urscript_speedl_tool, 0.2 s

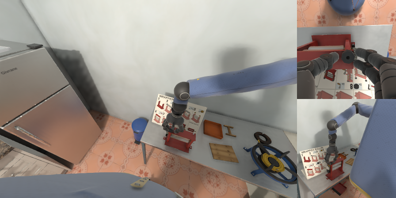R 167 665 360, 0 100 0, -90 0 43, 35, tips 0 -29 177, 15 29 178, -15 28 178. Camera 878, 0 70 71, 100 0 0

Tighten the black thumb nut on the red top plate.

speedl(in_tool([-0.002, 0.000, 0.002, 0.00, 0.00, -1.85]), a=5)
rq_move(195)
set_thumb([0.000, 0.000, 0.000])
set_index([0.000, 0.000, 0.000])
set_middle([0.000, 0.000, 0.000])
